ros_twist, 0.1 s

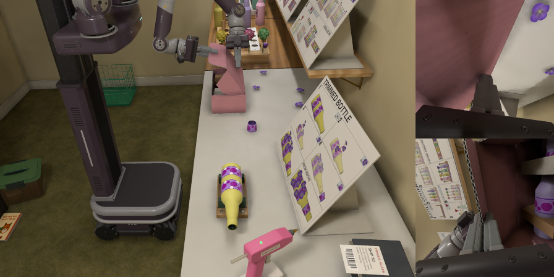R 456 -3 213, 97 2 -23, -23 -1 -97, 7. L 556 9 152, 2 -53 -84, 100 3 1, 0. Base. Camera 529 -1417 777, -7 82 -57, 100 5 -5

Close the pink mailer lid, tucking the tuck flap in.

right_twist: {linear: {x: -0.003, y: 0.002, z: -0.041}, angular: {x: 0.04, y: -1.01, z: 0.03}}
right_gripper: {position: 0.000}
left_twist: {linear: {x: 0.000, y: 0.000, z: 0.000}, angular: {x: 0.00, y: 0.00, z: 0.00}}
left_gripper: {position: 0.000}
cmd_vel: {linear: {x: 0.000, y: 0.000}, angular: {z: 0.00}}
